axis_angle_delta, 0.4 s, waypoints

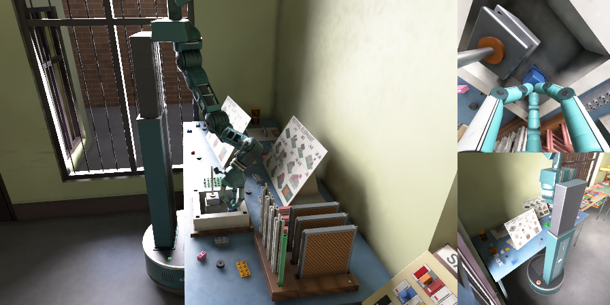R 259 -502 829, -4 -13 -99, 95 29 -8, 2, tips 0 -10 151, 9 5 152, -7 4 152. Base. Camera 206 -1517 1565, 3 89 -44, 100 -4 -1

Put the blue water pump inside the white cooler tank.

position: 0.0 0.0 -0.6; gripper: 0.0; thumb: 0.1 1.5 -0.9; index: -1.3 -1.5 -1.1; middle: 1.3 -1.1 -1.0
base: 0.0 0.0 0.0
